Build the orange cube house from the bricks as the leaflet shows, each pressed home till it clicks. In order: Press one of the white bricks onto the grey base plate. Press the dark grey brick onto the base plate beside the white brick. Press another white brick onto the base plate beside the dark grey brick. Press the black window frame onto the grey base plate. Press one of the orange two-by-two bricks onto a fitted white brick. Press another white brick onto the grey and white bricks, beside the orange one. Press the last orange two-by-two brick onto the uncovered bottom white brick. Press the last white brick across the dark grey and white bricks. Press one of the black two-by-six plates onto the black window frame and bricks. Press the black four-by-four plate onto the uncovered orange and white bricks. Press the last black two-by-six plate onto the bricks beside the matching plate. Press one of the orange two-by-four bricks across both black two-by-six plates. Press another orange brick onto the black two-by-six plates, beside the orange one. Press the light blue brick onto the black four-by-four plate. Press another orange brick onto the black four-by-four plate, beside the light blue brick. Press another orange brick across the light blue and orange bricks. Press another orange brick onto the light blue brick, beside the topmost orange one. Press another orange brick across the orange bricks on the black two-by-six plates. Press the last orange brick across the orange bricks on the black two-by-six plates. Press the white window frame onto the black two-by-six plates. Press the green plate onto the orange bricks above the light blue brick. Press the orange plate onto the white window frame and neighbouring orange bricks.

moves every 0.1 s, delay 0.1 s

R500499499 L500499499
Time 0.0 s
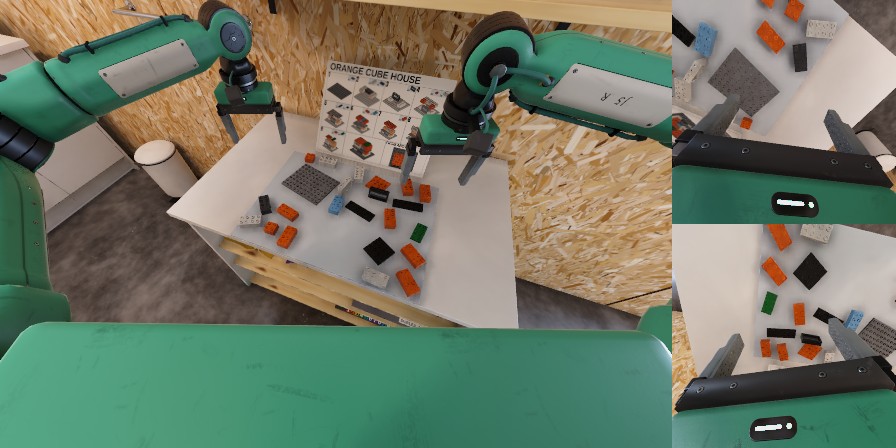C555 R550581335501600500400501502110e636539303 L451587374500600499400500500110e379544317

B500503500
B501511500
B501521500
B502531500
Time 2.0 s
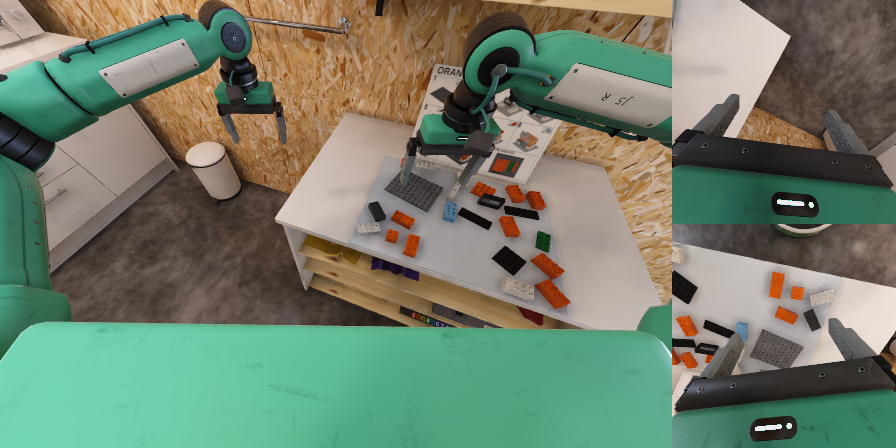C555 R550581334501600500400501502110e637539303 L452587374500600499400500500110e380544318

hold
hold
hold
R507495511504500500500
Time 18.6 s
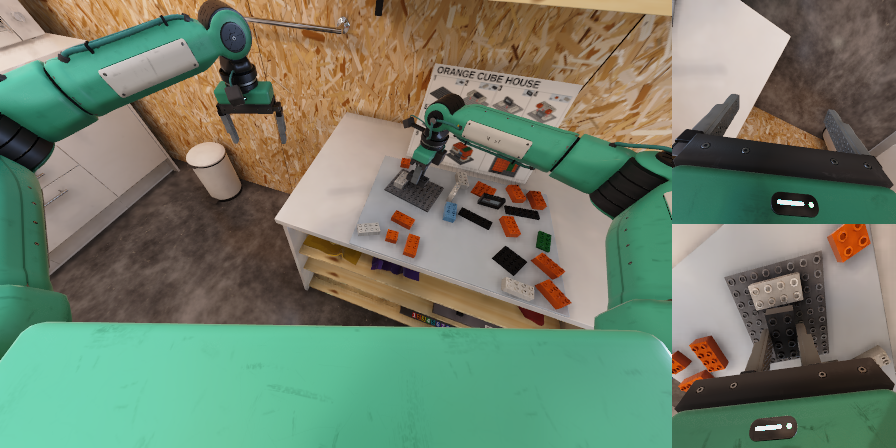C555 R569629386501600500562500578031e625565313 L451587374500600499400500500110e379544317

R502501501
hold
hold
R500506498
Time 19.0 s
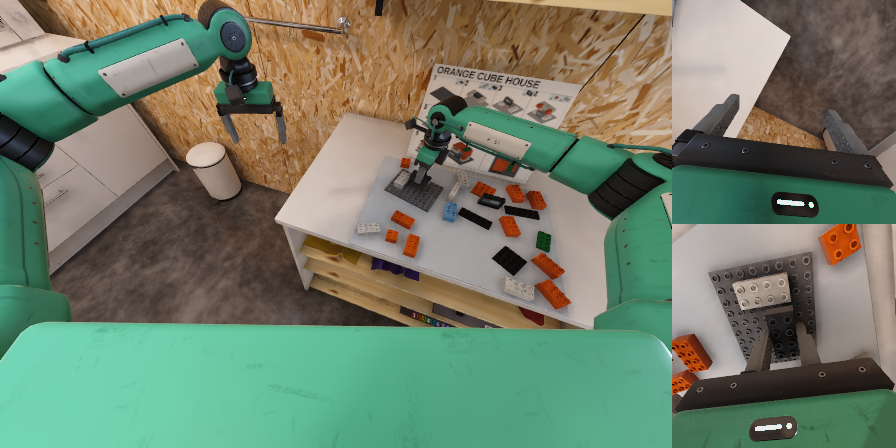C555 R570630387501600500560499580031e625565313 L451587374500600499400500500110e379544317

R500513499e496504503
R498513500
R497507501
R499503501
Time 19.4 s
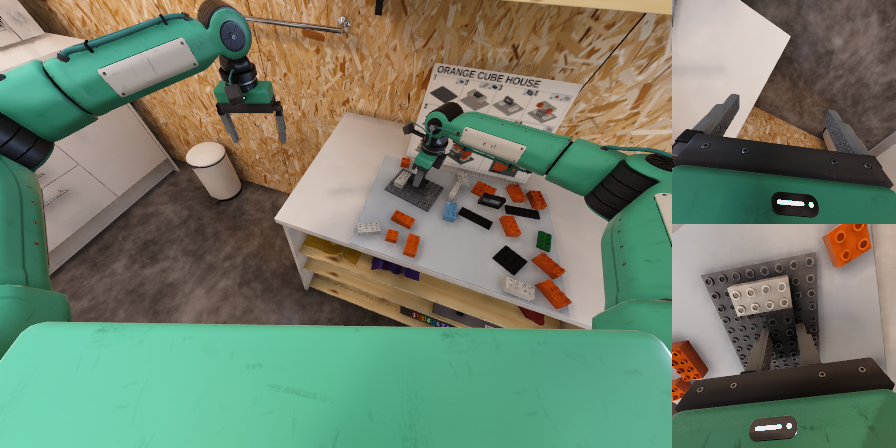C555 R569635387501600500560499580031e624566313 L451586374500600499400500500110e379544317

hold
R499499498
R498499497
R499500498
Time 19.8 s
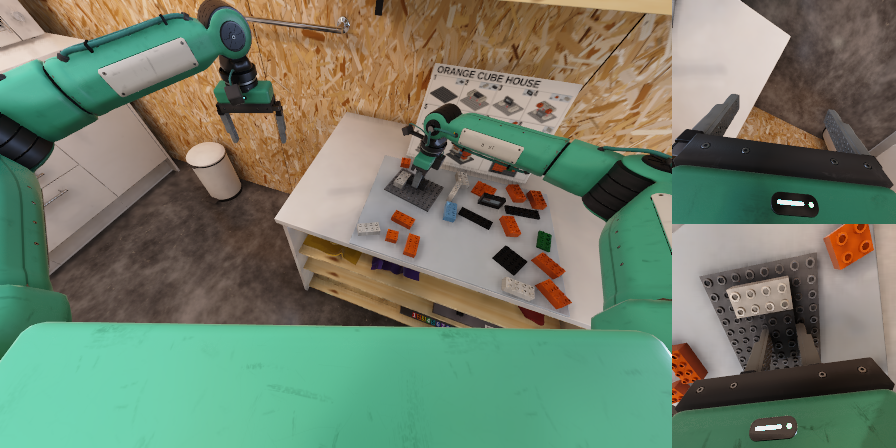C555 R569636387502600500560499580031e624567313 L451586374500600499400500500110e379544317

R501500499
R501502499
R501505499
R501508499
R502512498
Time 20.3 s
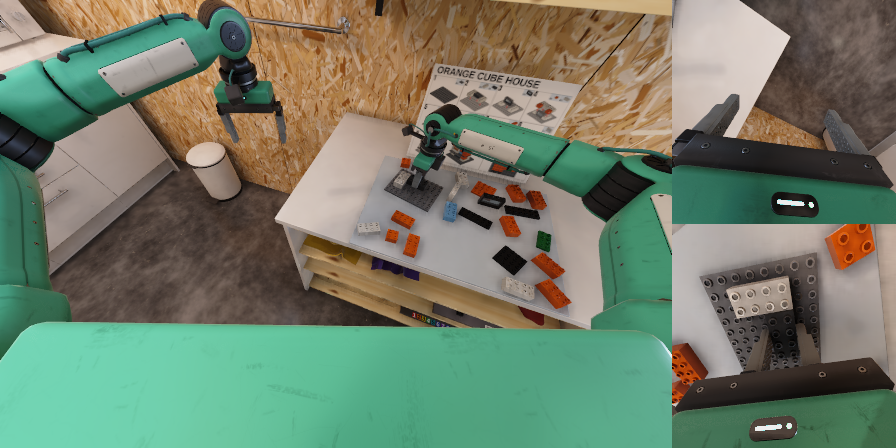C555 R569636388501600500560499580031e624567314 L451586374500600499400500500110e379544318

R502515498
R502515498
R502515498
hold
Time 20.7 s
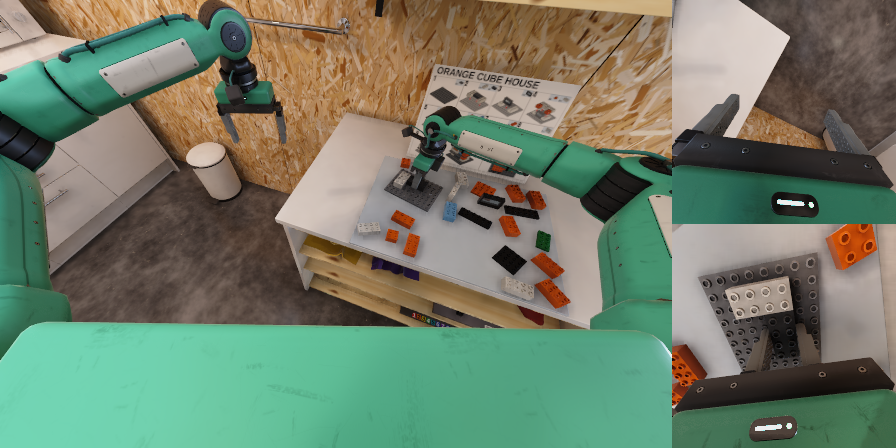C555 R570637388501600500560499580031e624568314 L451586375500600499400500500110e379544318

hold
R501508498500500500500
R500501499500500500513
R500500499
hold
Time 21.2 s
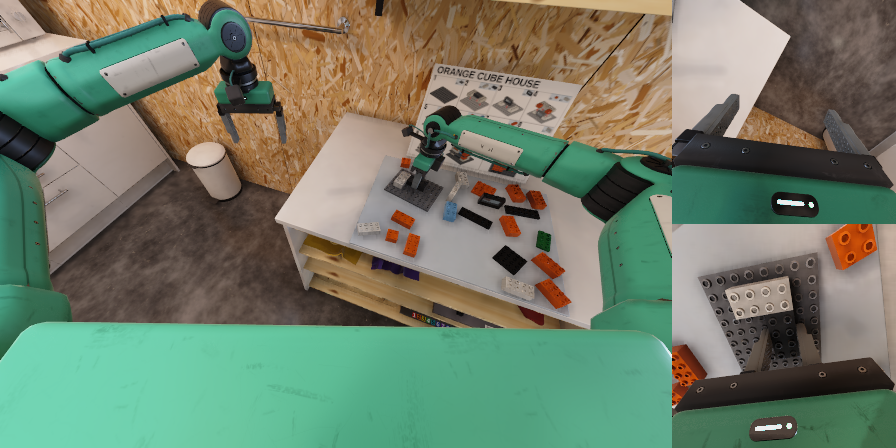C555 R569637387501600500560499580044e624567313 L451586374500600499400500500110e379544317

R499497498
hold
hold
hold
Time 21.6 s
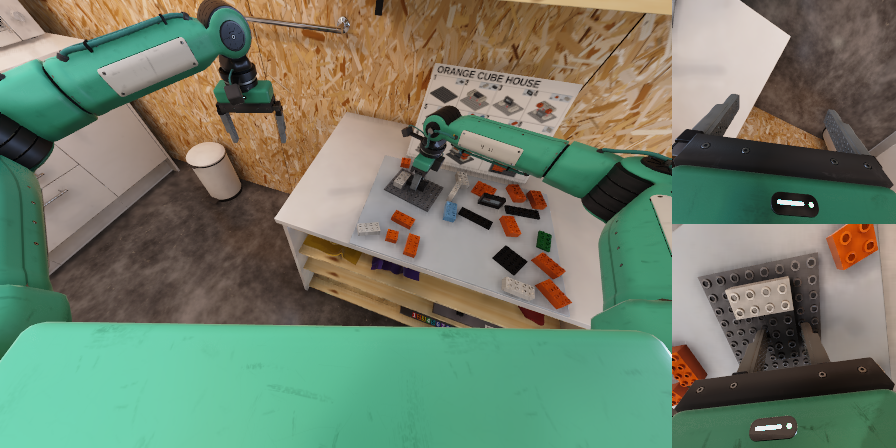C555 R569637387501600500560499580044e624567313 L451586374500600499400500500110e379544317

R500480499
R503463499500498500500
R520467501500493500500
R539483504500487500512
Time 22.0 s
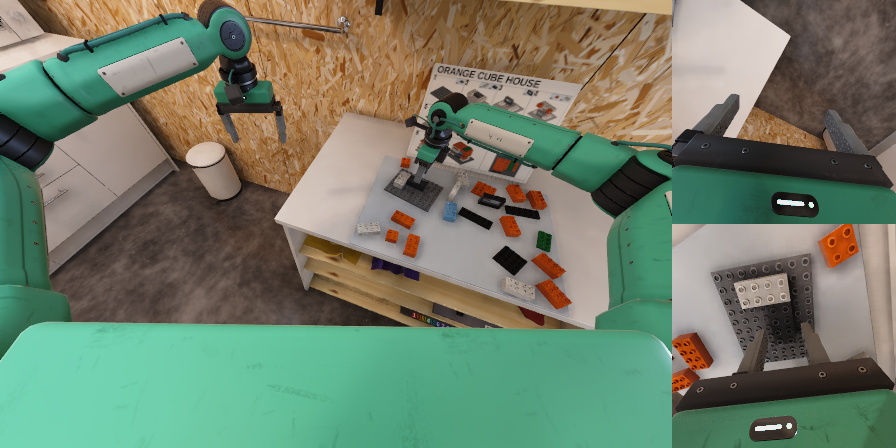C555 R573626387501600500556499583044e627563312 L451586374500600499400500500110e379544317

R553494507500482500500
R559499507500480500517
R561502507500479500500
R556504507500480499512e508498491
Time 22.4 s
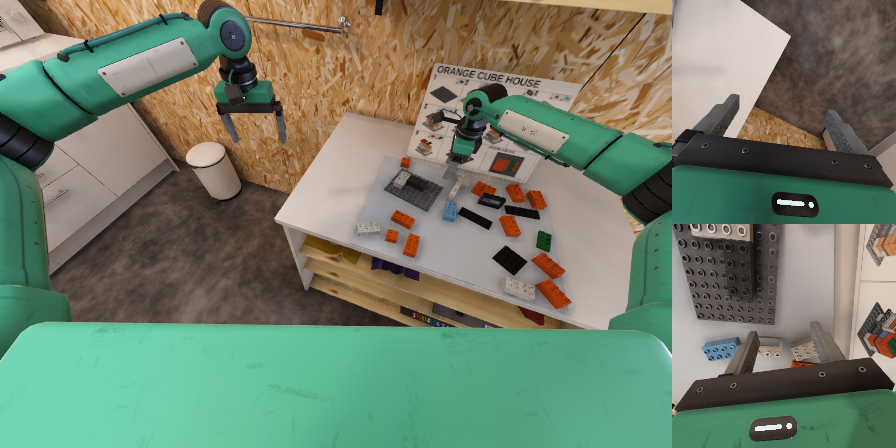C555 R598625391500600500530500595066e634562305 L451586374500600499400500500110e379544317

R540512504500486499500
R521517502500492499500
R508513500
R501503500
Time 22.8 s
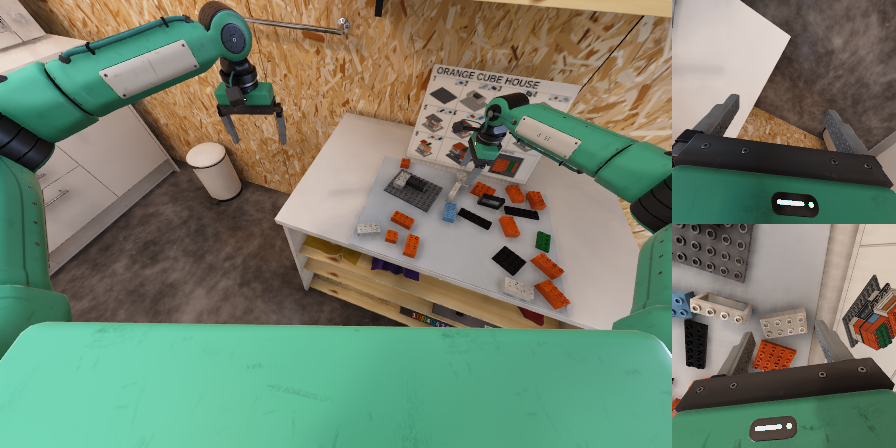C555 R610631392501600500516500599078e635564303 L451587374500600499400500500110e379544317

R499499499500500500500
hold
R499501499
R499511498
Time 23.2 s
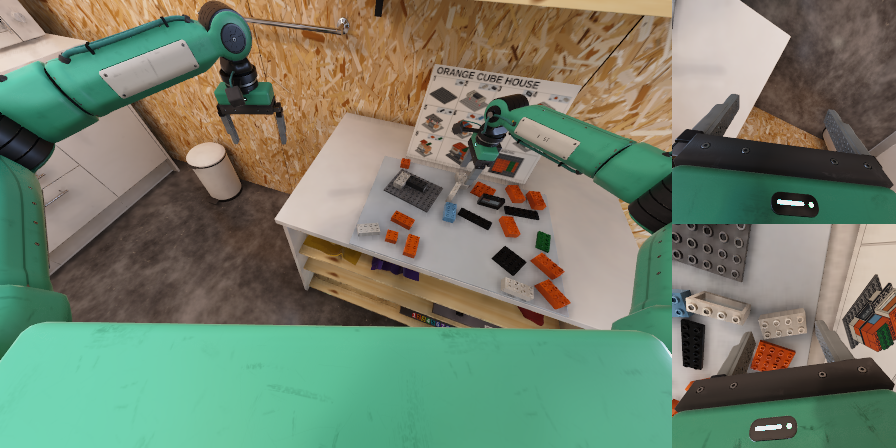C555 R610632392501600500516500599078e635564304 L451587374500600499400500500110e379544317

R499519498
R500515499
R499507499
hold
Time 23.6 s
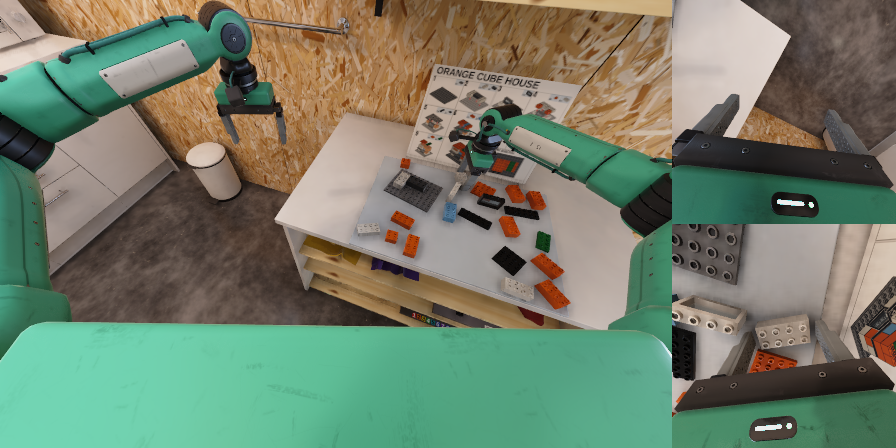C555 R610638392501600499516500599078e635567304 L451587374500600499400500500110e379544317

R499499499
R500498499500500500460
R500499499500500500460
R500499500500500500460
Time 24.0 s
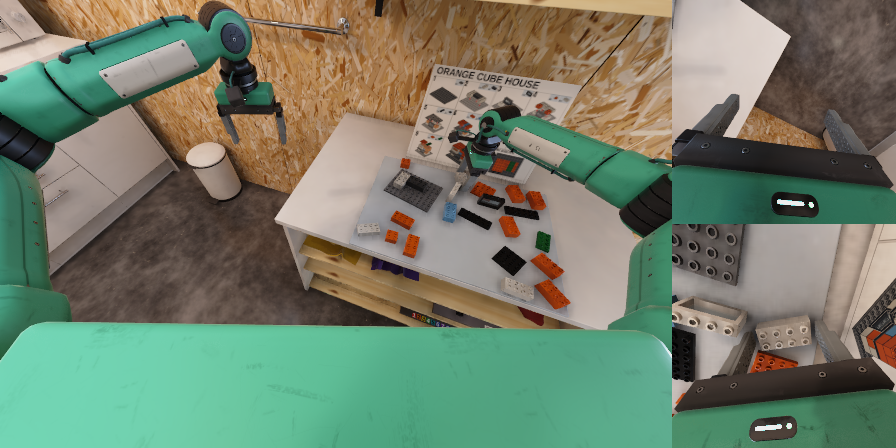C555 R610639392501600499516501599063e635567304 L451587374500600499400500500110e379544317

R499499499500500500490
R499499499500500500490
R500499499500500500490
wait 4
R500486499
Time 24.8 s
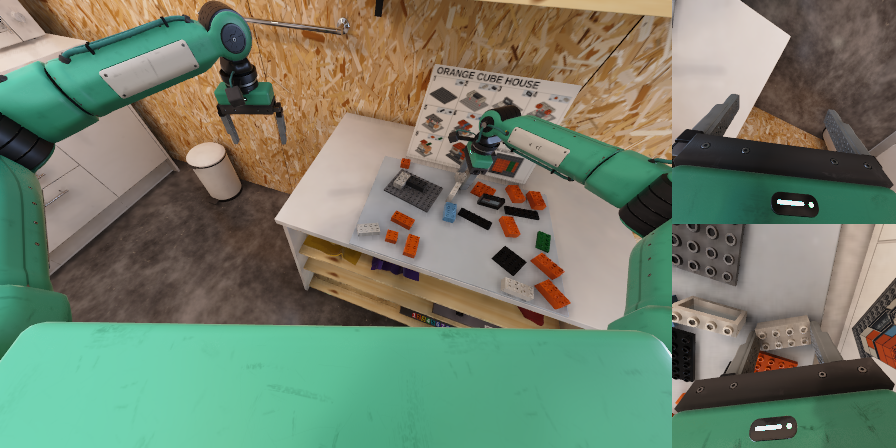C555 R610639392501600499516501599063e634567304 L451587374500600499400500500110e379544317

R498473498500501500500
R488466494500505500500
R477468488500509500500
R463480481500515500500
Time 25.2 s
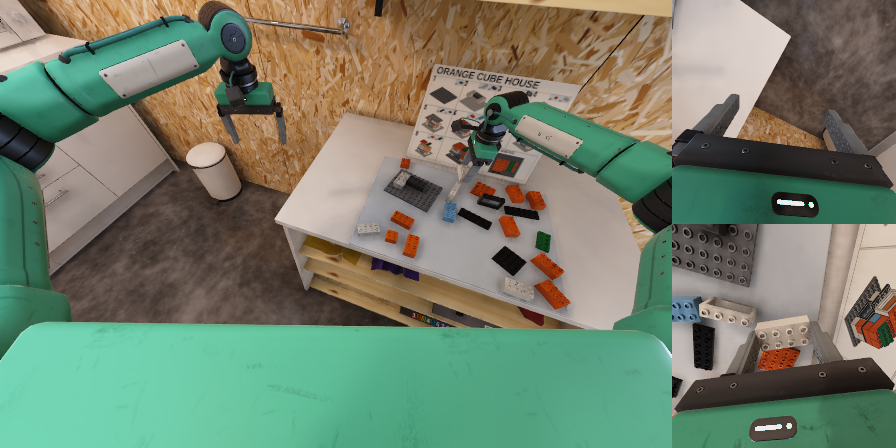C555 R605626390501600500523500597063e636562303 L451587374500600499400500500110e379544317

R453494476500520500500
R449507475500521500500
R451514476500520500500e493506507
R462513481500516501500
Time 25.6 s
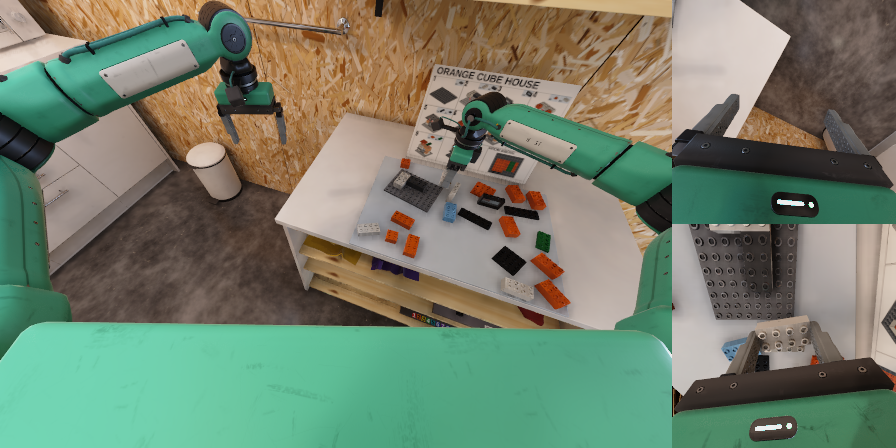C555 R583628380502600500551499586063e636563303 L451587374500600499400500500110e379544317

R475509487500511501500
R487505493
hold
hold
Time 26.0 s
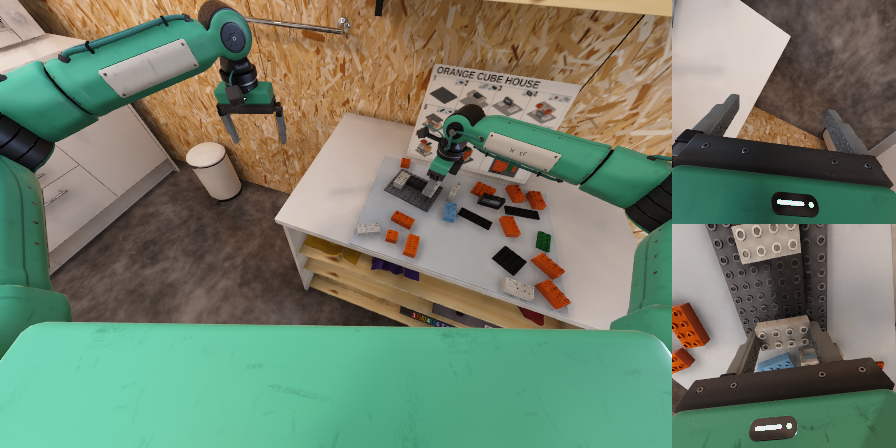C555 R577630376501600500560499580063e635564304 L451587374500600499400500500110e379544317

R500499499500501500500
hold
hold
R501506500500499500500
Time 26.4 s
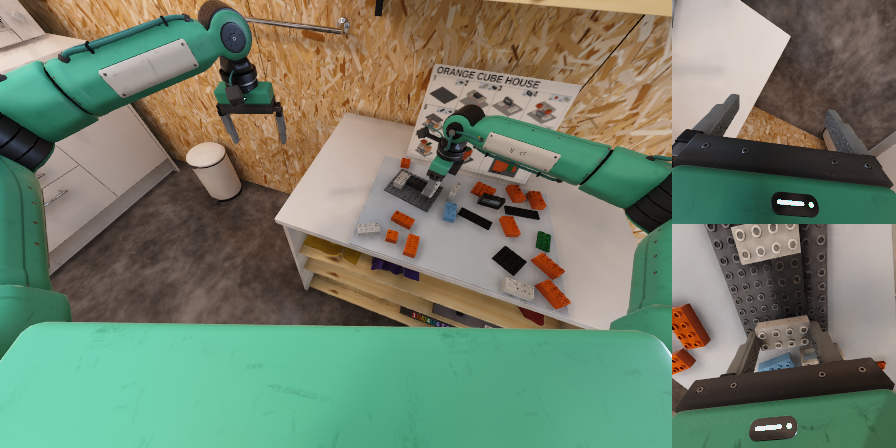C555 R577630376501600500560500580063e635564304 L451587374500600499400500500110e379544317

R501513500
R499512500
R497507501
R498503501
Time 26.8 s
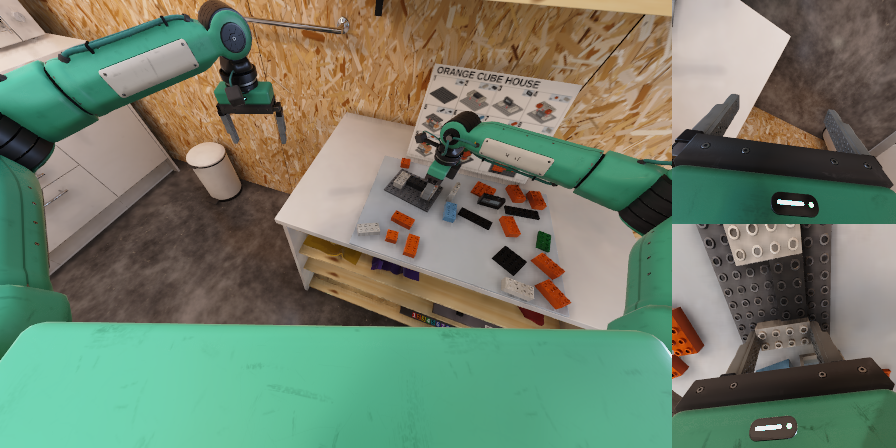C555 R576635377501600500560500580063e634566305 L451587374500600499400500500110e379544317

hold
R499500499
R498500497
R499500497
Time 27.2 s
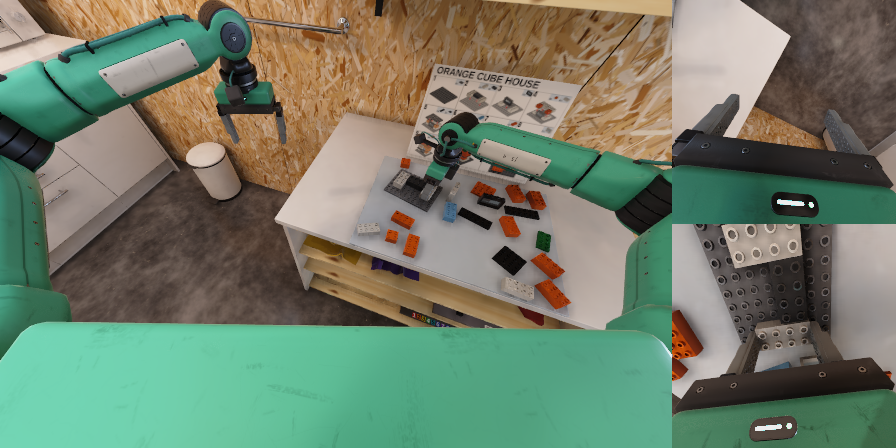C555 R576636377501600500560500580063e633566305 L451587374500600499400500500110e379544317

R501500499
R501502500
R501504499
R501508499
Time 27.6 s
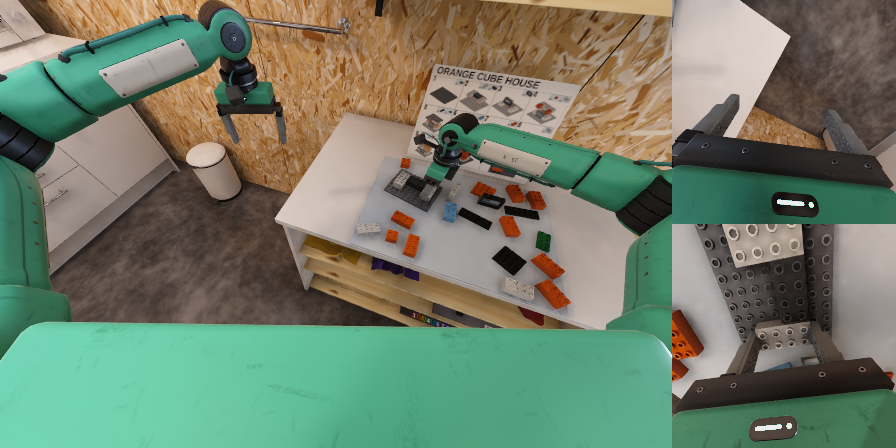C555 R576636377501600500560500580063e634567305 L451587374500600499400500500110e379544318

R501512499
R502514499
R502514498
hold
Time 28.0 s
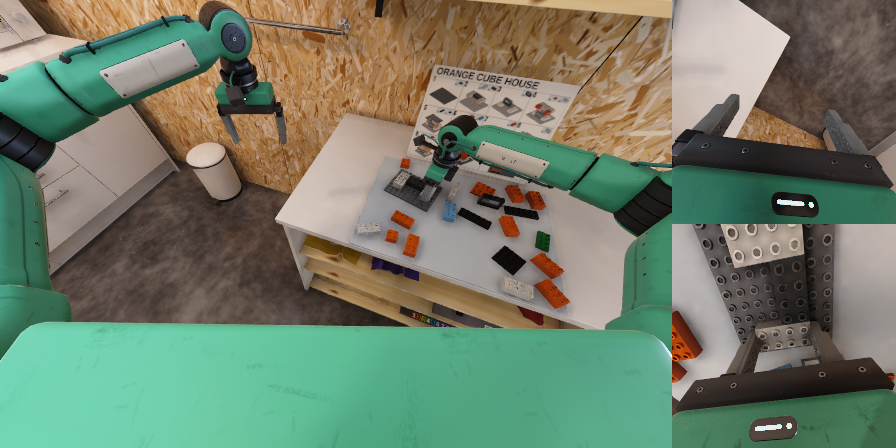C555 R577637378501600500560499580063e634567306 L451587375500600499400500500110e379544318

R502515498
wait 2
R501507499
R500501499500500500513
R500500499
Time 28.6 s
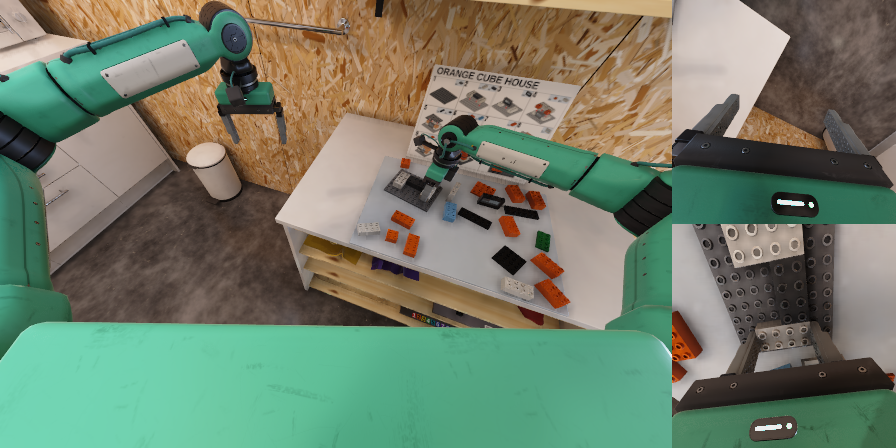C555 R576637377501600500560499580063e634567305 L451587375500600499400500500110e379544318

hold
hold
hold
hold
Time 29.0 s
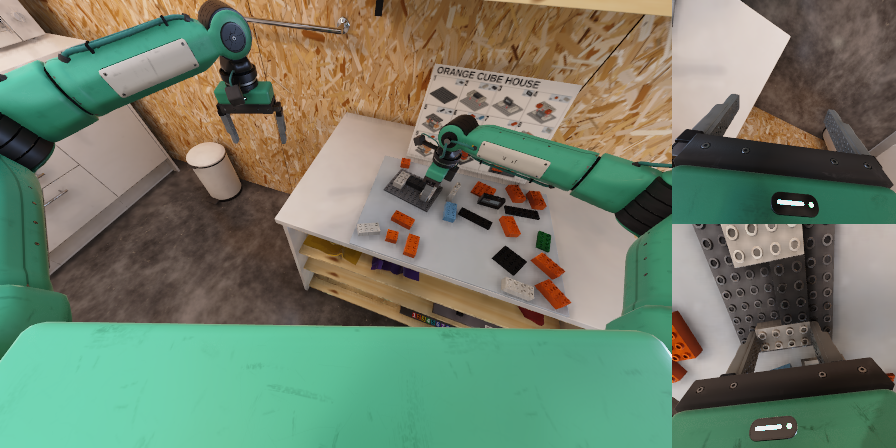C555 R576637377501600500560500580070e634567305 L451587374500600499400500500110e379544317

hold
hold
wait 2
R500488499
R502478499500499500500
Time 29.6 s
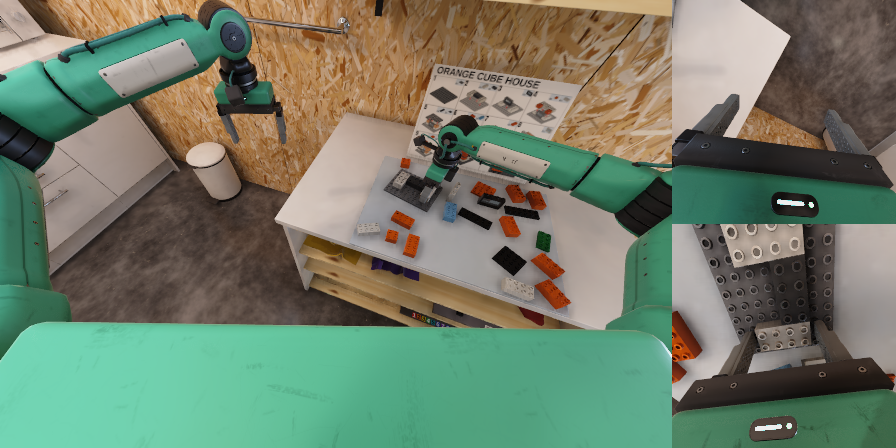C555 R576637377501600500560500580076e634567305 L451587374500600499400500500110e379544317

R515476496500497500500
R531479492500496500485
R543484490500494500500
R549490489499493499475e519491477
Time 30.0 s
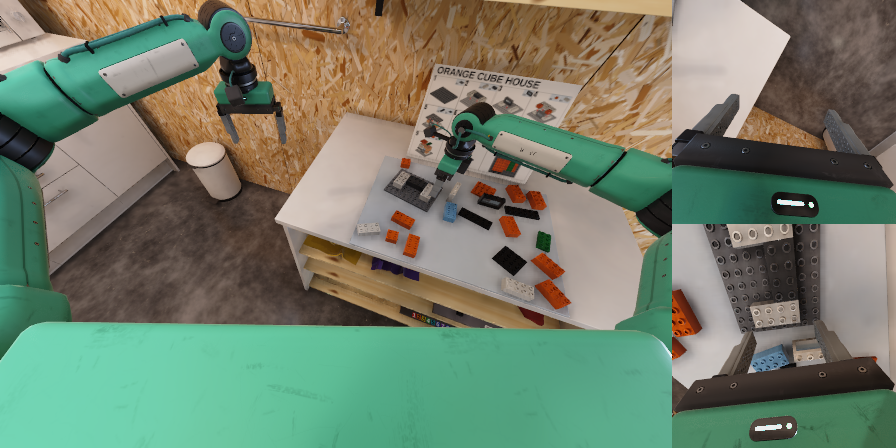C555 R586627375500600500556499583061e641562297 L451587374500600499400500500110e379544317

R551492489499492499500
R551494489500492500485
R551498488500493500500
R549500489500493500500
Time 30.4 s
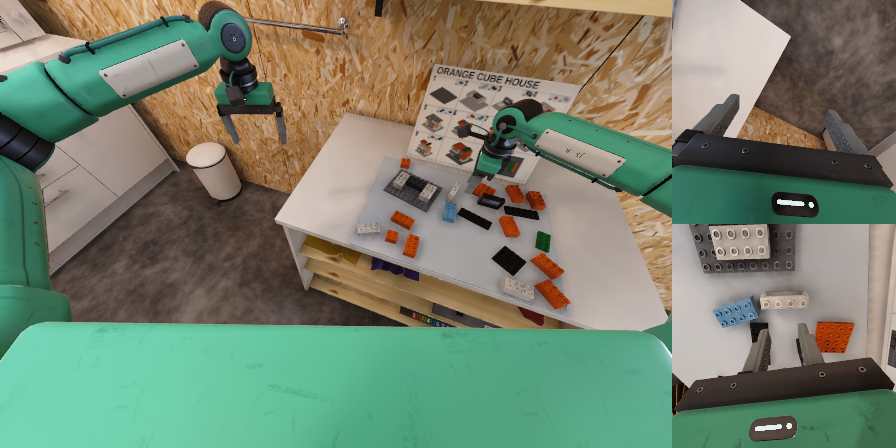C555 R609624370501600500545500589030e649560285 L451587374500600499400500500110e379544317

R538503492500494500500
R526505494500496499500
R512503496
R503500498
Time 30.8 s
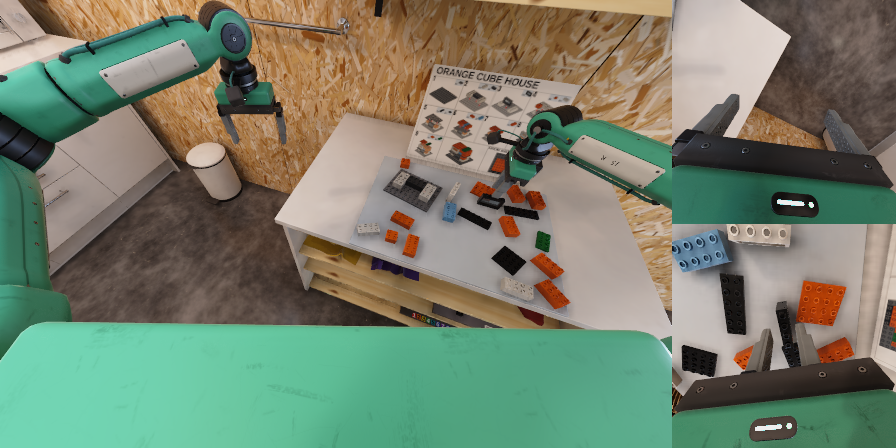C555 R624626367501600499538500592030e652560279 L451587374500600499400500500110e378544317

hold
hold
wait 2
R498499500
hold
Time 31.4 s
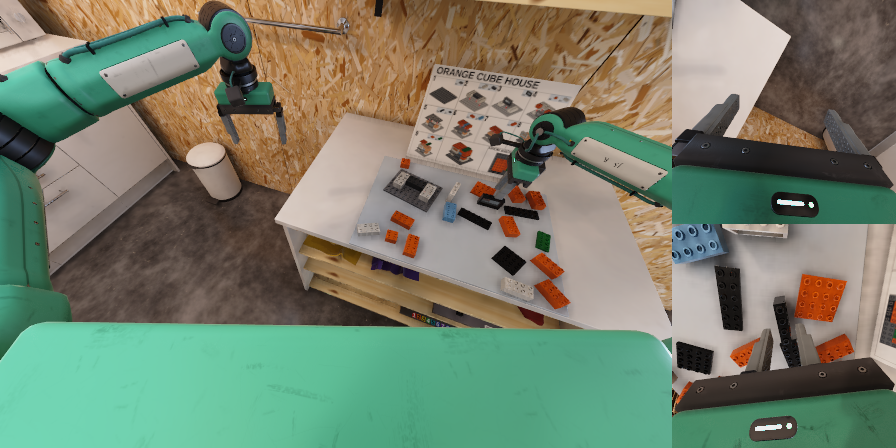C555 R624626367501600499538500592030e652560279 L451587374500600499400500500110e379544317

hold
hold
R499511498
R499521498
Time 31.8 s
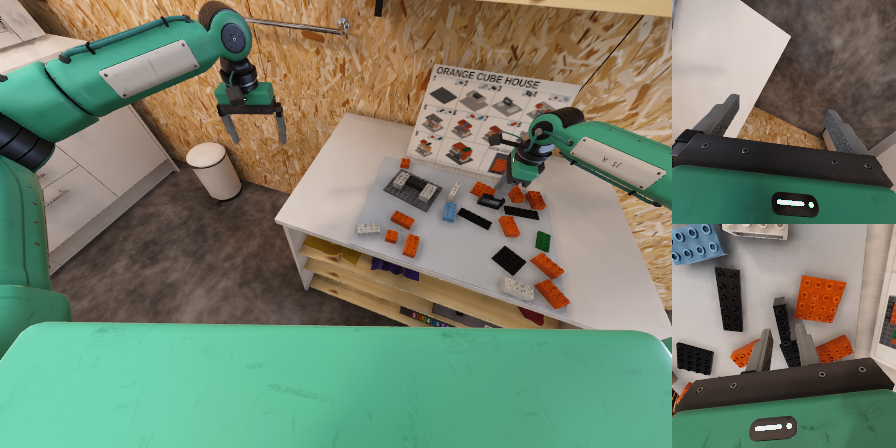C555 R624629367501600499538500592030e652561279 L451587374500600499400500500110e379544317

R499517499
R500507499
R500501499
hold
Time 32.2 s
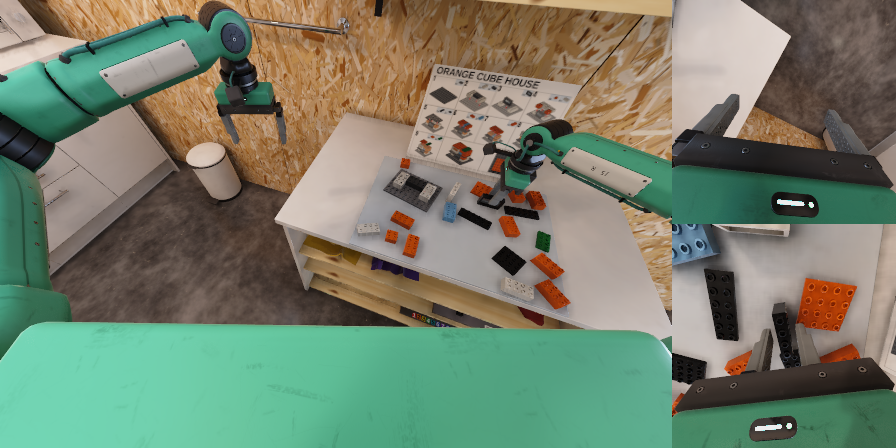C555 R624634367501600499538500592030e652562280 L451587374500600499400500500110e379544317

R499499499500501500470
hold
R499499499500500500500
hold
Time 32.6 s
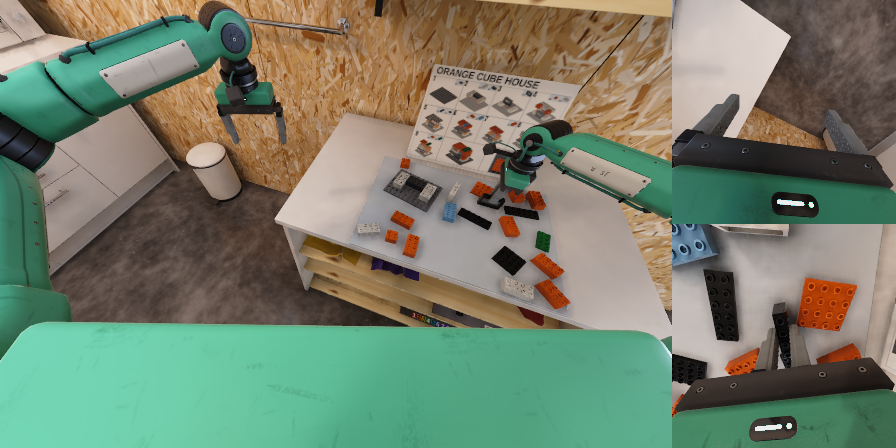C555 R624634367501600499539500592015e652563280 L451587374500600499400500500110e379544317

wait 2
R500486499
R497474499
R482473503500502500500e496490510
R466478506500504500500
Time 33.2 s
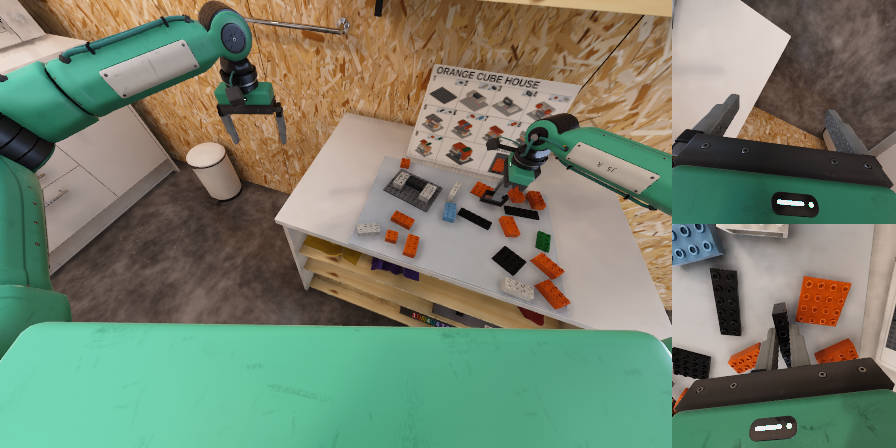C555 R622627367501600499540500592015e652560281 L451587374500600499400500500110e378544317

R455481509500505500500
R448484509500505500500
R446489510500506500500
R445496510500506500500
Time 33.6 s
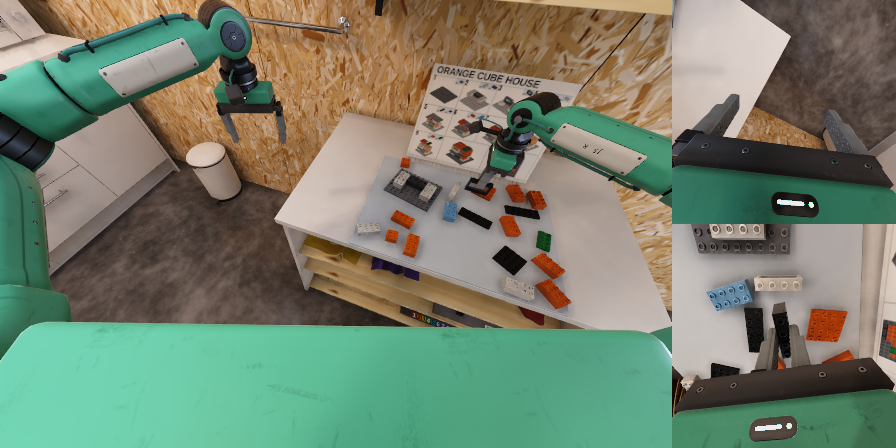C555 R602619371501600499546500589015e645558292 L451586374500600499400500500110e379544317

R445500510500506500500
R446502510500506500500
R446506510500506500500
R449511509501506500500e470504530
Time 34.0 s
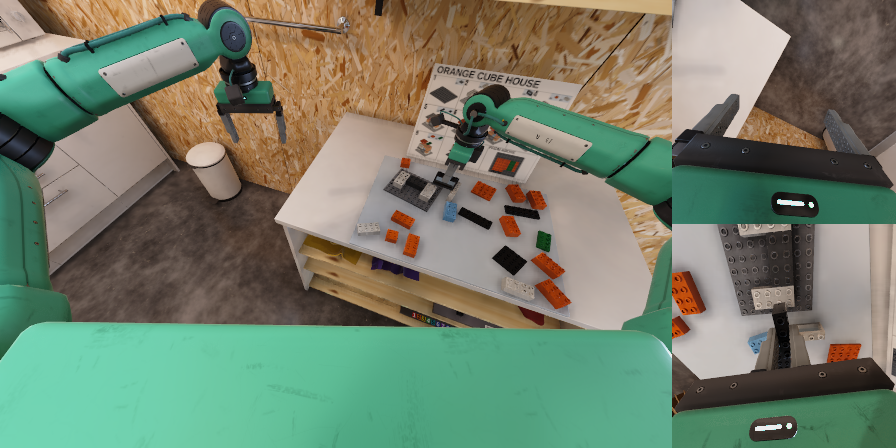C555 R578620376502600499555500584015e634561306 L451586374500600499400500500110e379544317

R460512507501505500500
R475510504501503501500
R488506501
hold
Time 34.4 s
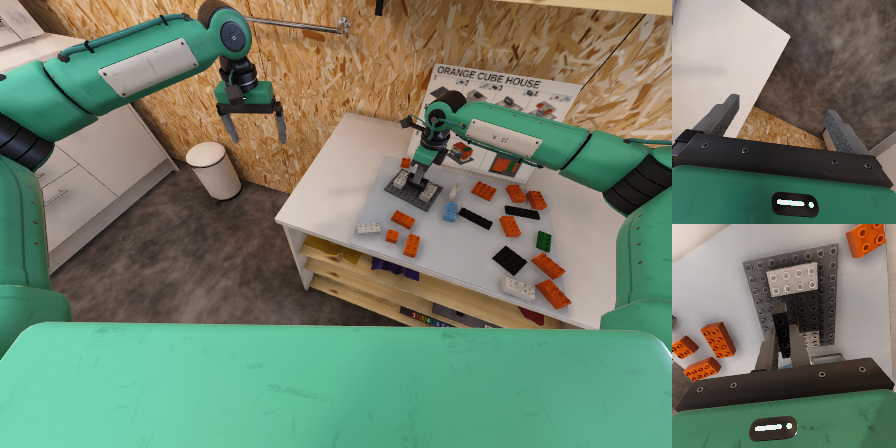C555 R563625379501600500560499580015e627562312 L451587374500600499400500500110e379544317

R500499499500500500500
hold
hold
hold
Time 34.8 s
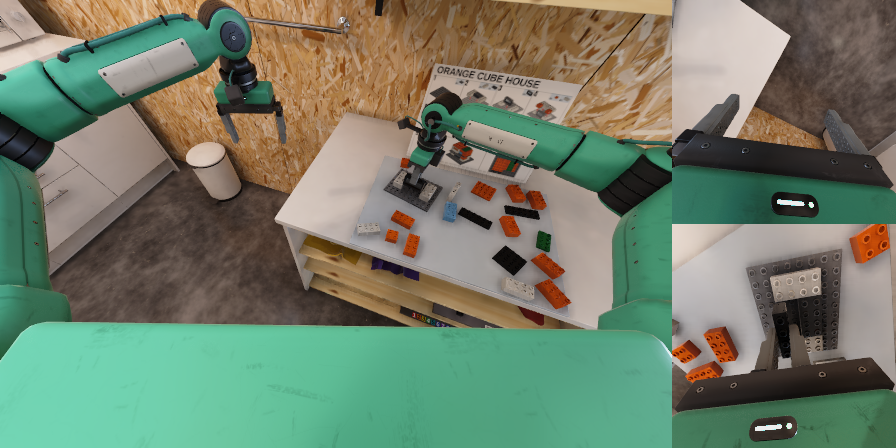C555 R563625379501600500560499580015e626562312 L451586374500600499400500500110e379544317

R501499499
hold
R501499499
hold
hold
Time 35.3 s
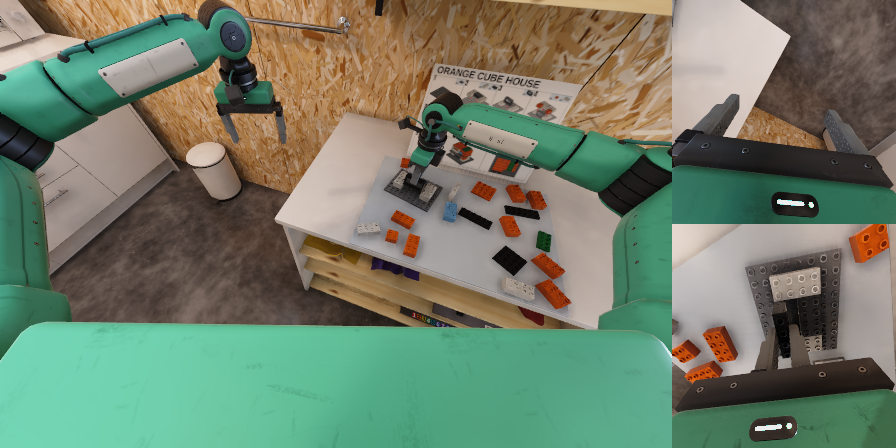C555 R563625379501600500560499580015e627562312 L451586374500600499400500500110e379544317

hold
R500502499502500503500
R500504499504500505500
R501503498503501504500
R501501498
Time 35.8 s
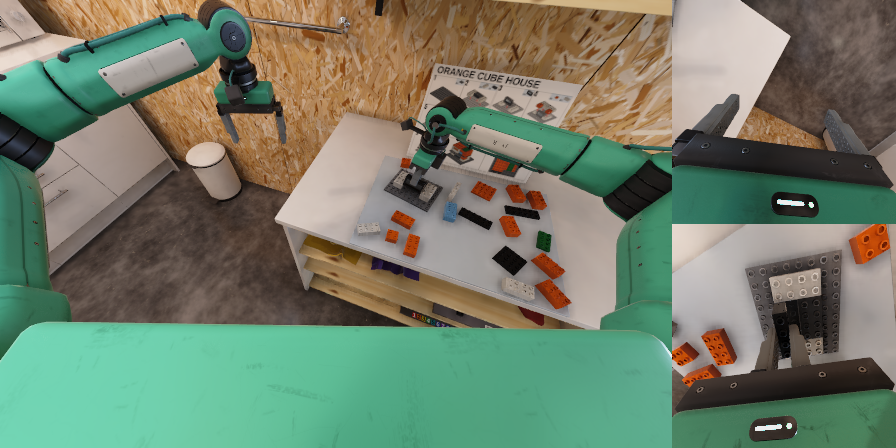C555 R563627379496600503560500580015e629564310 L451586374500600499400500500110e379544317

R501501498499500499500
R500502499498499496500
R499505500497500496500
R499507500498500497500
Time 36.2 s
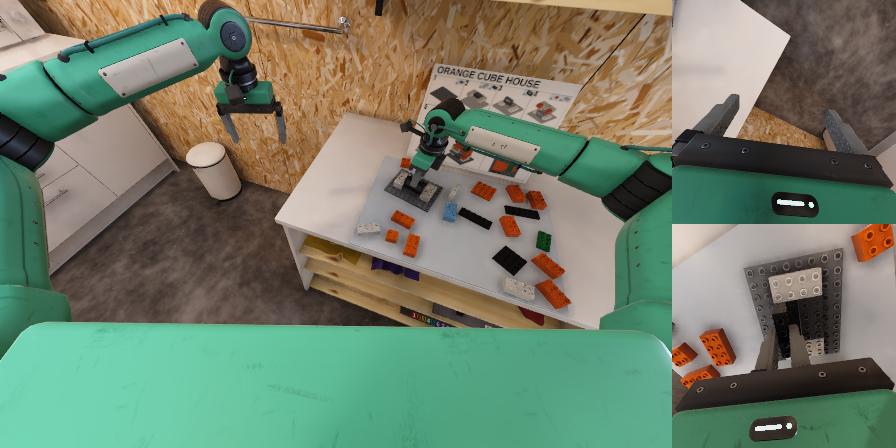C555 R563628379500600501560500580015e627564311 L451586374500600499400500500110e379544317

R499504499499500498500
hold
hold
R500501499
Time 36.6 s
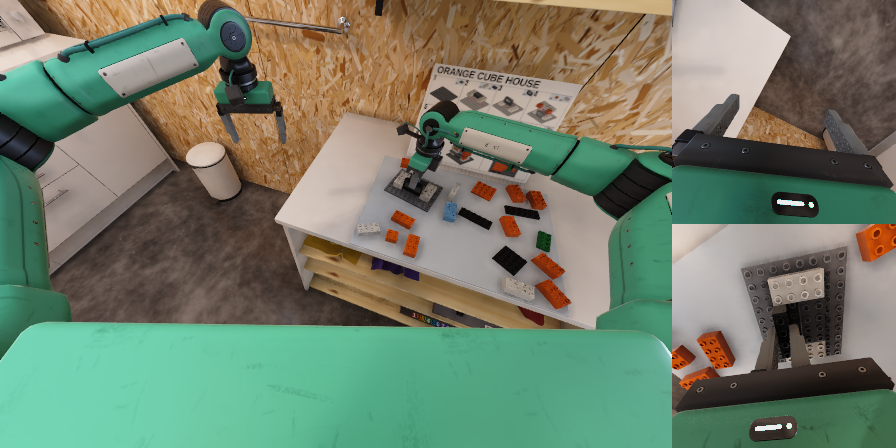C555 R563630379501600500560499580015e626564312 L451586374500600499400500500110e379544317

R501503499
R501502500500499500500
hold
R499499498
